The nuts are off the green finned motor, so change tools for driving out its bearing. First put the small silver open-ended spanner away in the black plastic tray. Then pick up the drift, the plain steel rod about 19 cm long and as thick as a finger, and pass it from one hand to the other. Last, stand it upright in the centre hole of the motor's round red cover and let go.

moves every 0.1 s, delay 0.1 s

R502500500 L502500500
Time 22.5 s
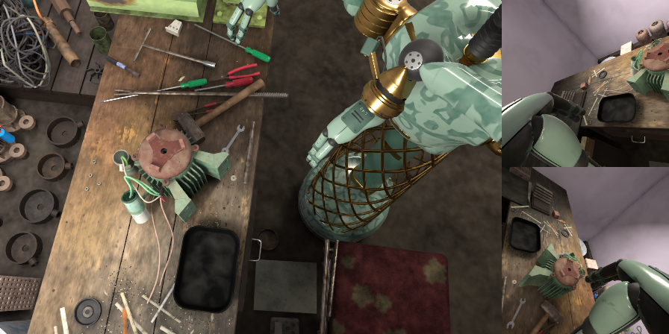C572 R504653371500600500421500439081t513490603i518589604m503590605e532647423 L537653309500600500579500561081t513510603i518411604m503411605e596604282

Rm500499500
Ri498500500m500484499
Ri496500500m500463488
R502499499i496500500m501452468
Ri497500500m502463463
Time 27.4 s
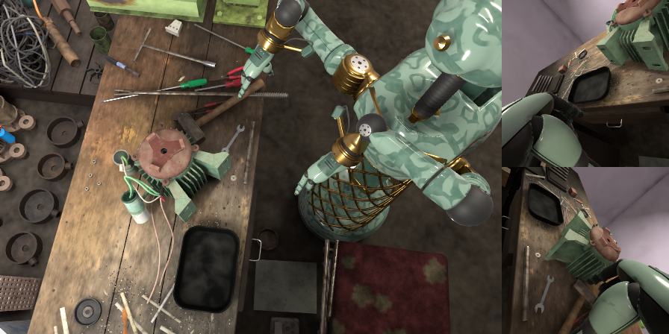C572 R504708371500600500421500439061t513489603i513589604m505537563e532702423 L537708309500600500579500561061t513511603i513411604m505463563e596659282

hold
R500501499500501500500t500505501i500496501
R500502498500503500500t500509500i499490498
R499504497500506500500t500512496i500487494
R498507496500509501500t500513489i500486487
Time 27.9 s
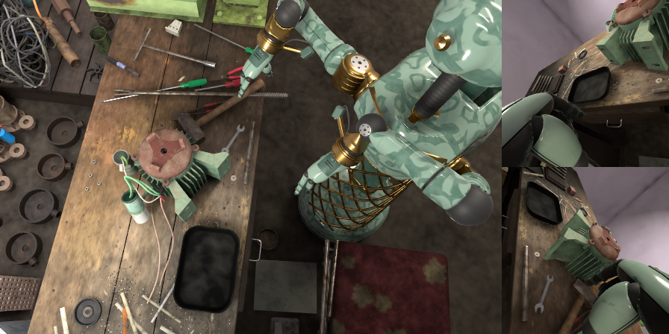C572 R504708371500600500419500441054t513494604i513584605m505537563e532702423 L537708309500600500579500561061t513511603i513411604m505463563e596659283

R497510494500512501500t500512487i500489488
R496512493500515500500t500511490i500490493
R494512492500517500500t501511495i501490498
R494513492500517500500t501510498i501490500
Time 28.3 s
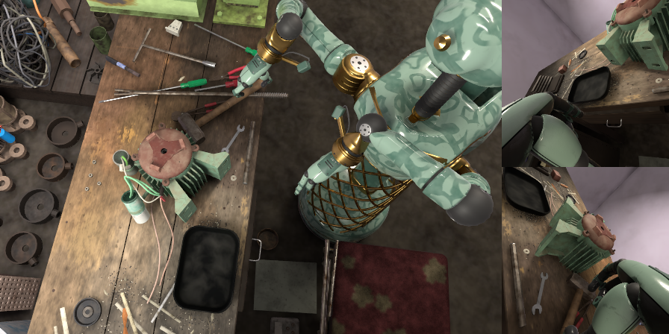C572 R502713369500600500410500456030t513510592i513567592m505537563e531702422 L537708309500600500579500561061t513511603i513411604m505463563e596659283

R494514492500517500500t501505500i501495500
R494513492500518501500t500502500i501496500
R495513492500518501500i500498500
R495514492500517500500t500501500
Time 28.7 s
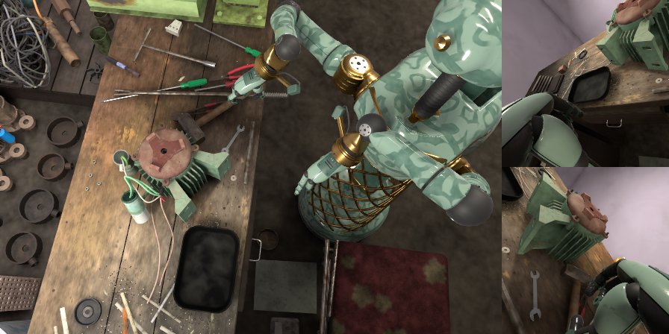C572 R498719365500600500402500482017t514518591i514559592m505537563e526701418 L537708309500600500579500561061t513511603i513411604m505463563e596659283

R494514492500517500500t500503500
R494513492500518501500t500501499i500498499m500500499
R494513492500518501500t500505498i501494498m500500498
R494514492499517500500t500501499i500498499m500500499e491497485
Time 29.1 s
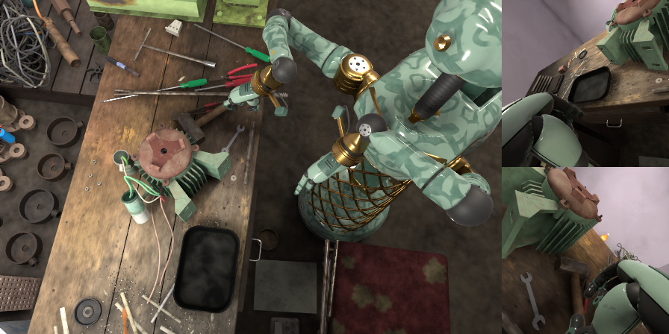C572 R495725362500600500400500509014t514520591i514557592m505537563e520702411 L537708309500600500579500561061t513511603i513411604m505463563e596659283

R495514492499517500500t501505499i501496499m500500499e492493485
R495513493500517500500t500500501i499503501m500500501e492492484
R494515493500516500500e493492485
R494517493500514501500e493496484
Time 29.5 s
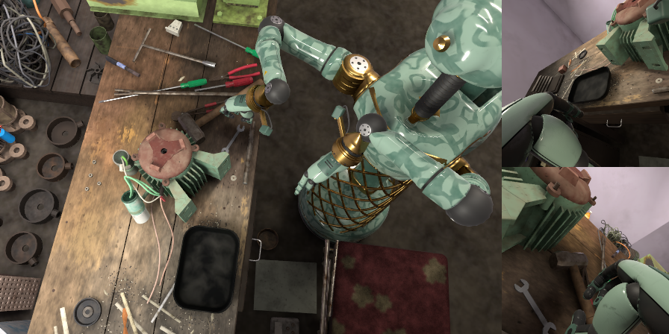C572 R492731358501600500406500535009t514523590i515553591m505537561e516699404 L537708309500600500579500561061t513511603i513411604m505463563e596659283

R495519493500511501500e494499487
R496520494500508500500i500501500e496498491
R496518496499505500500e497500492
R498516497e498501494
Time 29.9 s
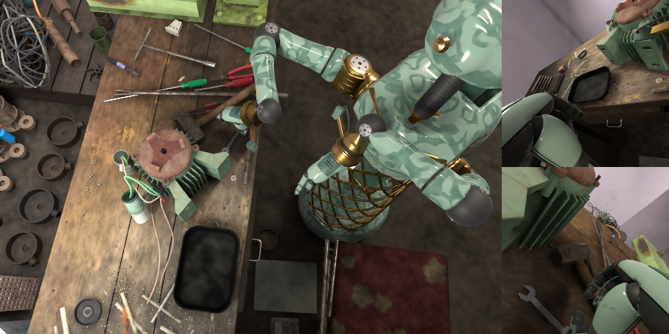C572 R489740355500600500414500552012t514522591i514556591m505537562e513698399 L537708309500600500579500561061t513511603i513411604m505463563e596659283

R499512498e499500497
R500506499e500497497
R501503499e500497499
Re499502498
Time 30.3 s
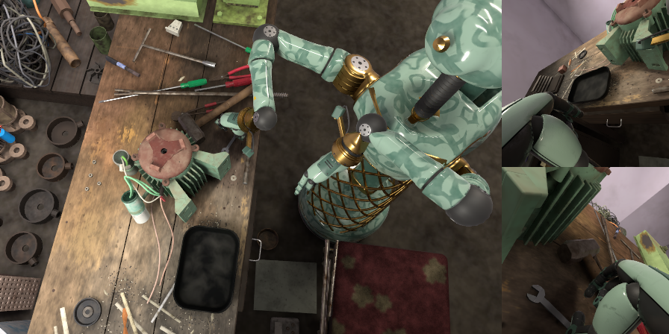C572 R487745355500600500415500553012t514522591i514557591m505537562e513697397 L537708309500600500579500561061t513511603i513411604m505463563e596659283

hold
hold
R502503500
R502508500
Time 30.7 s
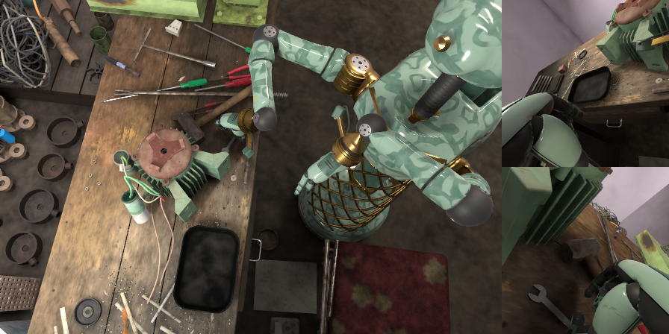C572 R487746354500600500415500553012t514522591i514557591m505537562e513697397 L537708309500600500579500561061t513511603i513411604m505463563e596659283

R502515501
R502520501500501500500
R502519500
R502515500
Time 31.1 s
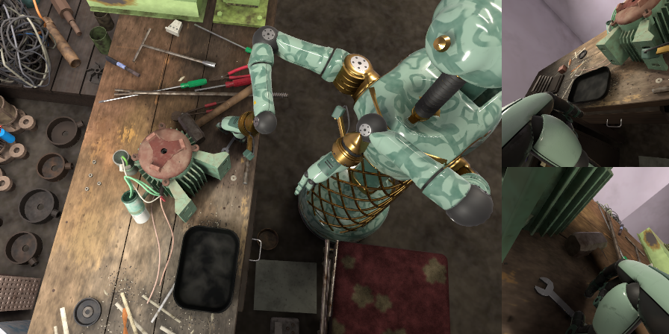C572 R488752355500600500415500553012t514522591i514557591m505537562e512699397 L537708309500600500579500561061t513511603i513411604m505463563e596659283

R501510500
R501505500
hold
hold
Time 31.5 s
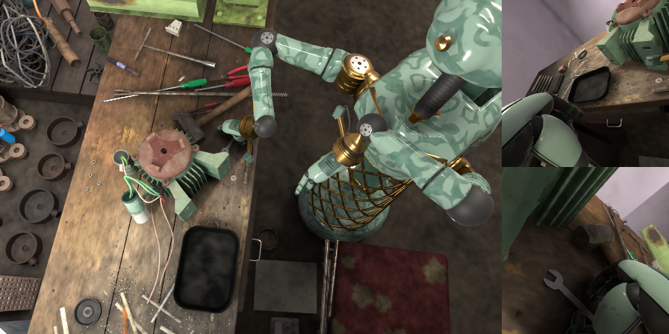C572 R488756355500600499416500554012t514522590i514557591m505537562e512701396 L538708309500600500579500561061t513511603i513411604m505463563e596659283

Rt500505500i500496501
hold
Rt501504500
R502503500i500496501
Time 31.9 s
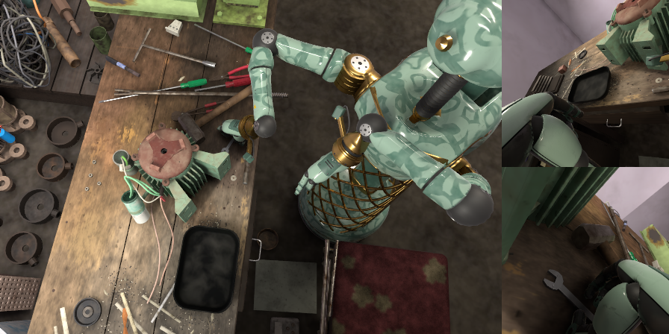C572 R488756355500600499416500554008t514525590i515555591m505537562e512701396 L537708309500600500579500561061t513511603i513411604m505463563e595659283

hold
Rt500498501i500496501
Rt500496501i500496501
hold
Ri500496501
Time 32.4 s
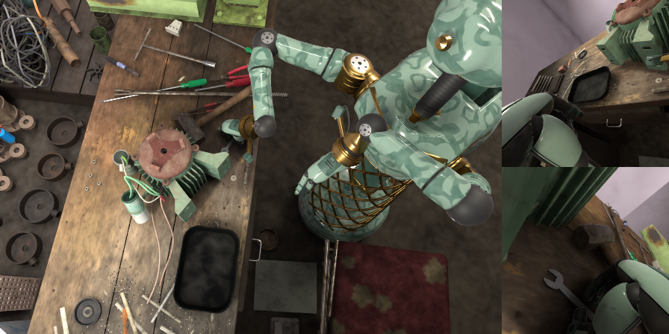C572 R487756355500600499416500554005t514525590i515550591m505537562e512701396 L537708309500600500579500561061t513511603i513411604m505463563e595659283

hold
Ri500496501
Ri500496501
hold
Ri500496501
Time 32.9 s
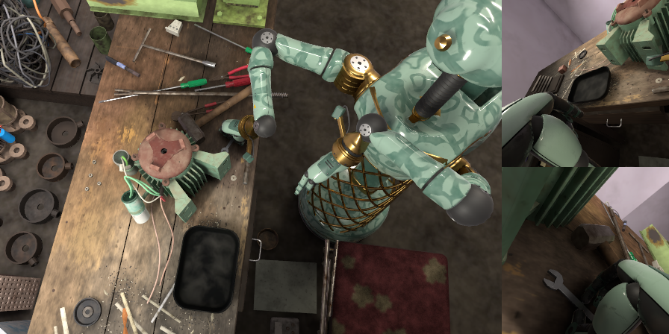C572 R487756355500600499416500554005t514524590i516546591m505537562e512701396 L537708309500600500579500561061t513511603i513411604m505463563e596659283

Rt500501500i500499500
Rt500504499i500498499m500500497
hold
hold
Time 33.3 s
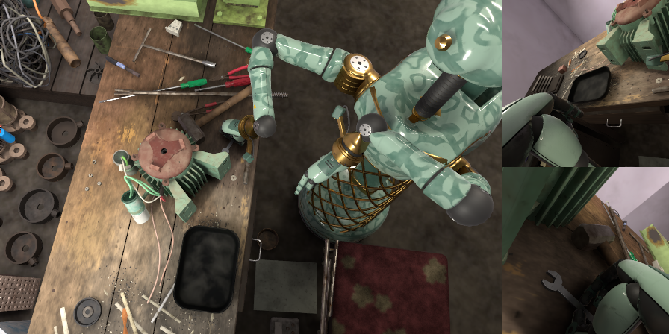C572 R488756355500600499416500554003t514525590i516544590m505537562e512701396 L537708309500600500579500561061t513511603i513411604m505463563e596659283

R501503500i500498500m500500497
hold
hold
Rm500500497 L501501498t500492501i499507501
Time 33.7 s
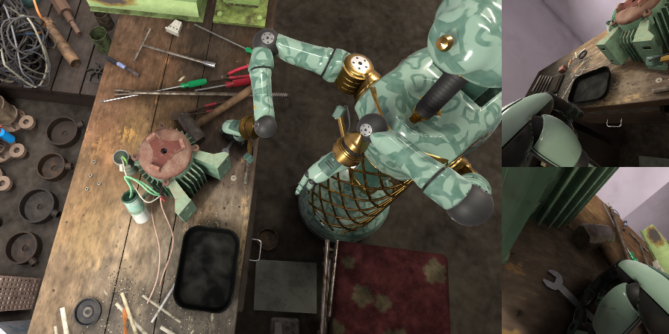C572 R488756354500600499416500554001t514527590i516544590m506537558e512701396 L538708309500600500579500561061t513511603i513411604m505463563e595659283

L502501497501502501500t500489498i499511497
R501502500 L503501495501503501500t500489495i500513493
R501501500 L505502493501504501500t500488488i500513486
R501499500 L507504490502506501500t500489488i501510489
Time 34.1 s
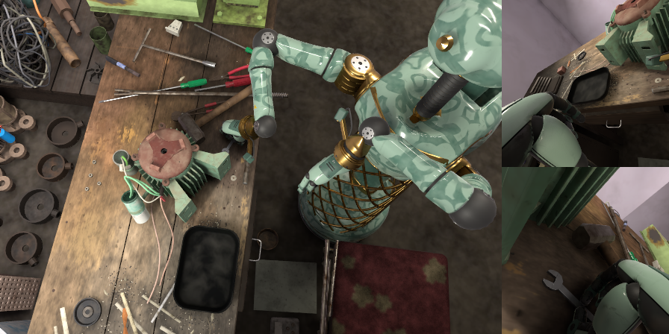C572 R488756354500600499416500554001t514527590i516544590m506537555e512701396 L538708308499600501581500559044t513500602i512423602m505463563e596660281

R501496500 L508504487502508501500t501488492i501510494
R502491501 L509504486502509502500t501489496i501509499
R504484501t501503499i501495498m500500499 L510504486503509502500t501491498i501505500
R505474501 L510504486503508502500t500496499i500504500
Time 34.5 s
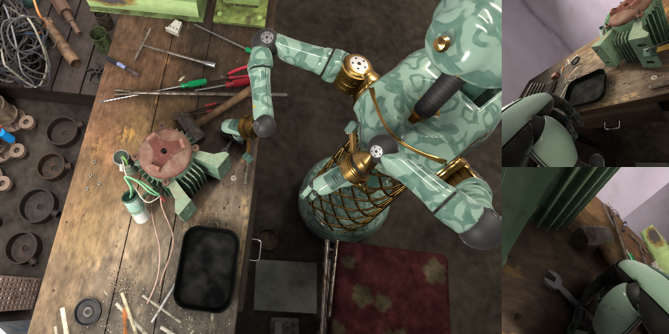C572 R487754355500600500416501554001t514527590i516544591m506537555e512700397 L540710303498600504587500549024t514486591i514436592m505463563e602662272

R505466502e504483503 L510504485502508502500
R505459502t500504499i501495497e506475502 L509505485502509502500
R505453500501499501500e507471499 L508505485502509501500t500499500
R505453494501497501500e508469495 L509505485503509501500t500502500i501502499
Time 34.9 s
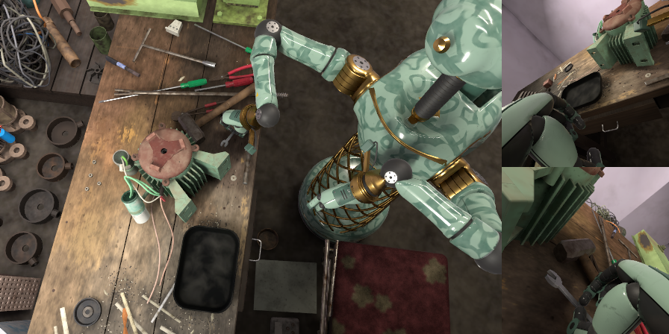C572 R489740355500600499415501553000t515527590i516543592m506537554e514693399 L544712296495599509593501537018t514482590i514440592m505463563e609668262

R505456487500494501500e510467490 L509505485503509502500t500496499i501507498m500500498
R504462478500491501500e511466484 L509504485502509502500t500499500i500502500m500500499
R503470471500488502500e511468478 L509504486502508502500i499498500
R501479465500486503500 L508505486503508502500i499496501m500500501
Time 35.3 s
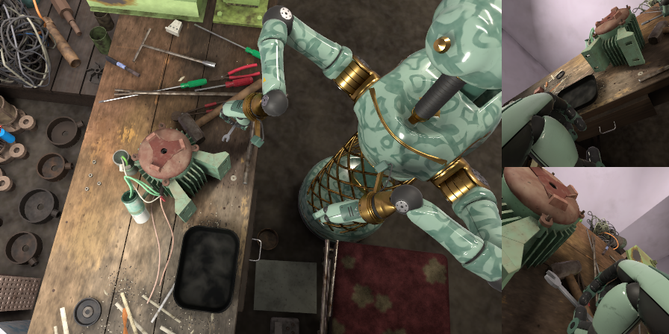C572 R491721350499600499411499546000t515528590i516543592m506537554e519678395 L547714290494599513597502524014t514480590i515444591m505463562e617675255

R499487461500484503500 L508505485502509501500
R497495459499482502500 L508505486502509501500
R496500459499482503500 L507504488502508502500
R496502459499482503500 L506503490502506502500
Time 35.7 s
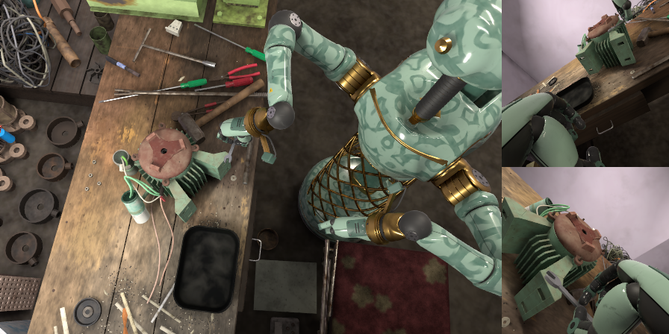C572 R490714333496600499403496523000t515528590i516543592m506537554e521671384 L550716283494598518599504511016t514481590i514440592m505463562e624683251

R496503459499482503500t500502500 L506503492501505501500
R495504460499482503500 L504502495501503500500
R495506461498481503500 L502501498501502500500
R493510463498481503500e493514479 L501500500
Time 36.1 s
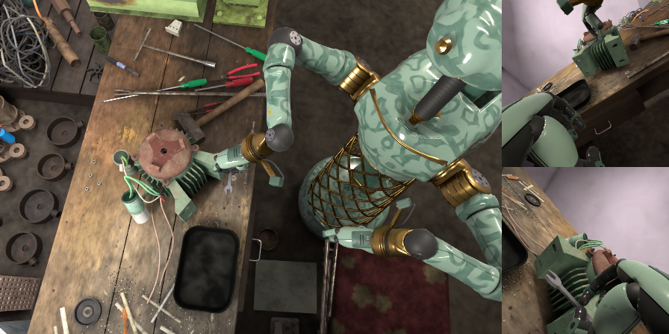C572 R487715314492600498400492497000t515528590i516543592m506537554e520671373 L552717279494598521600506503016t514481590i514440592m505463562e628687249

R492514465499482503500
R491518468499482503500
R490521470498481503500
R489522471498481503500
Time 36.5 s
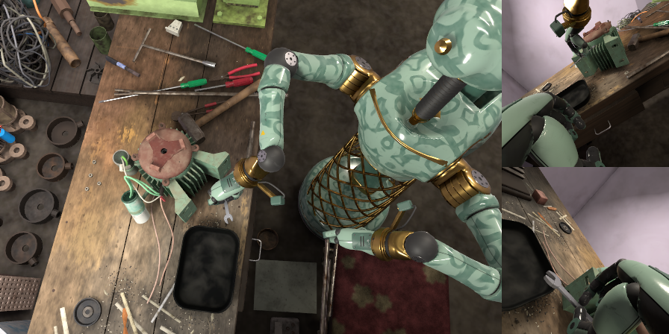C572 R484720298489599494406488469000t515527590i516543592m506537554e518676364 L553717279494597521600506502016t514481590i514440592m505463562e629687249

R489523471499482503500
R489524472499482503500
R490525473498483502500
R491525476499485502500
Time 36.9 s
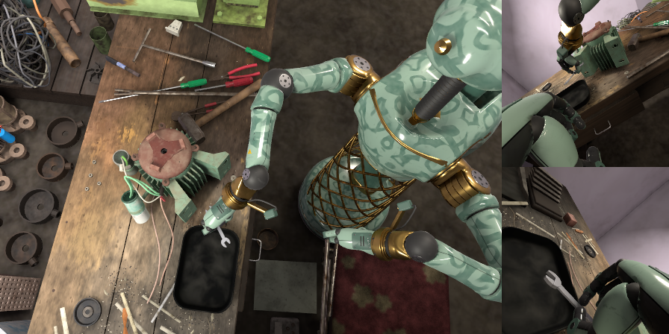C572 R479730284487599490418484444000t515527590i516543592m506537554e516685356 L553717279494597521600506502016t514481590i514440592m505463562e629687249

R492525480499487502500
R495526485499490502500
R497526491499494501500
R498522496
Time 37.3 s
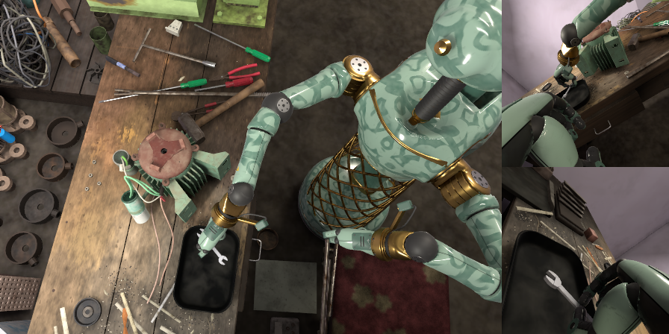C572 R475740274487598487431482430000t515527590i516543592m506537554e517695348 L553717279494597521600506502016t514481590i514440592m505463562e629687249

R500517499
R501512501
R502507502
R502503503
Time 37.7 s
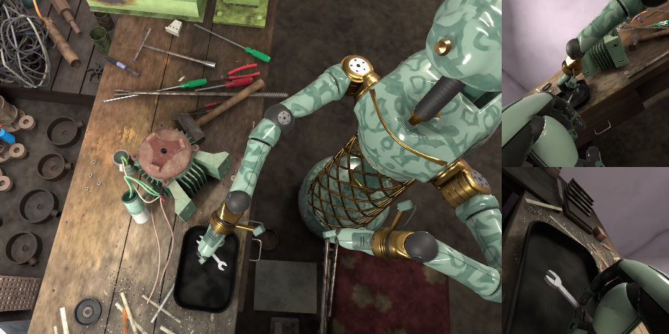C572 R474748271487598486433481428000t515527590i516543592m506537554e519701345 L553717279494597521600506502016t514481590i514440592m505463562e629687249

hold
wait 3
L501500502
L501500503
hold
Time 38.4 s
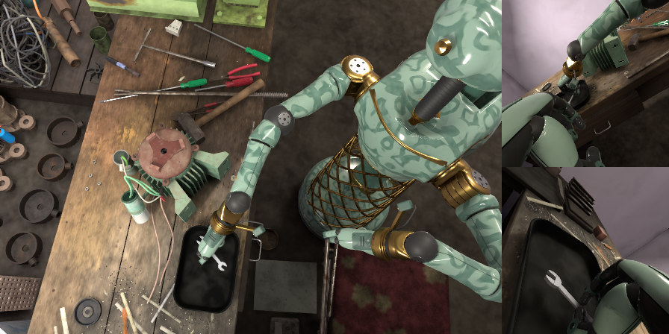C572 R474749271487598486433481428000t515527590i516543592m506537554e519702344 L553717279494597522600506502016t514481590i514440592m505463562e629687249

hold
R502501503
R502503503
R502506503
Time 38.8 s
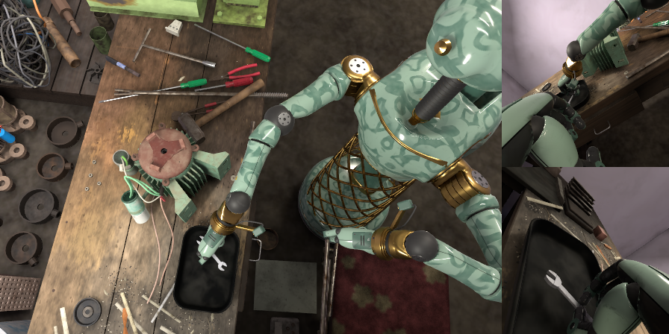C572 R474749271487598486433481428000t515527590i516543592m506537554e519702344 L553717279494597522600506502016t514481590i514440592m505463562e629687249

R502507503
R502506502
R502504502i501496497
Rt500501500i500499499
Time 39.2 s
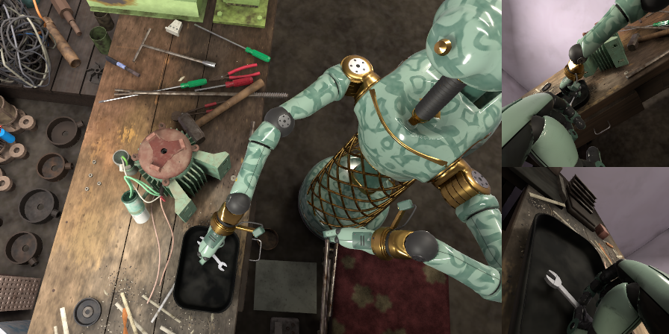C572 R474752271487598486433481428000t515527590i516543592m506537554e519703344 L553717279494597522600506502016t514481590i514440592m505463562e629687249

Rt500499500i500501500
Rt500498500i500502500
Rt500496500i500503500
R502500503t500495500i500505500
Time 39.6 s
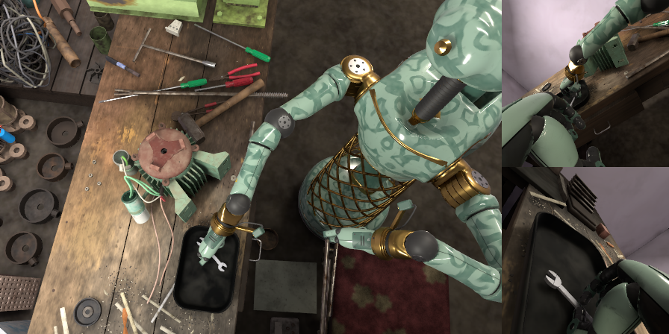C572 R474752271487598486433481428001t515527590i516544592m506537554e519704344 L553717279494597522600506502016t514481590i514440592m505463562e629687249

Rt499492501i498512500m500500504
Rt499497500m500500505
Rt499500500m500500505
Rt500502500m500500505
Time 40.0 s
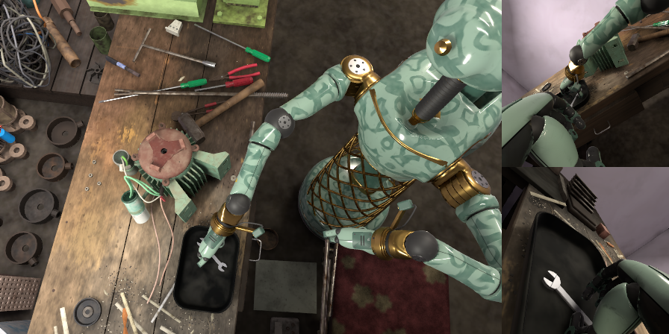C572 R474753271487598486433481428013t514520591i515554592m506537557e519704344 L553717279494597522600506502016t514481590i514440592m505463562e629687249

hold
hold
hold
R503497504t500497500i500503500
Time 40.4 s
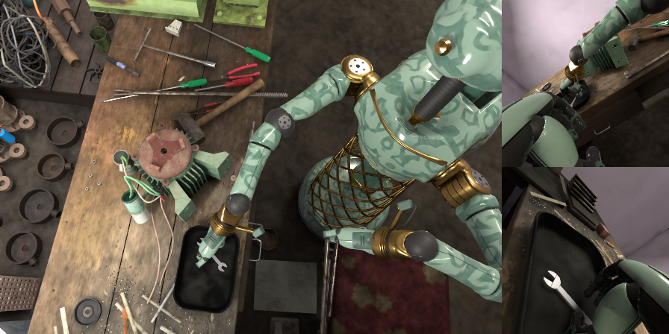C572 R474753271487598486433481428012t514522591i515557592m506537562e519704344 L553717279494597522600506502016t514481590i514440592m505463562e629687249

R503493504
R503488504
R503482504e499496504
R504475506498499498500
